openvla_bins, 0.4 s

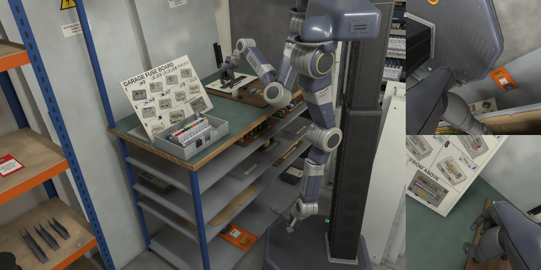R 124 -250 1685, 10 86 50, -73 -28 63, 14, tips 15 26 125, 15 68 125, 6 43 74, -10 40 66, -21 39 59. L 344 372 1503, -54 2 84, -58 -73 -36, 96, tips 15 12 123, 21 -106 124, 4 -106 125, -13 -107 122, -28 -104 102. Base. Camera 1616, -10 -86 -50

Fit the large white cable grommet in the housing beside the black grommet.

153 95 187 128 128 128 37 128 128 128 128 128 128 128 128 128 128 128 128 128 128 128 128 128 128 128 128 128 255 128 128 128 128 128 128 128 128 128 128 128 128 128 128 128 128 128 128
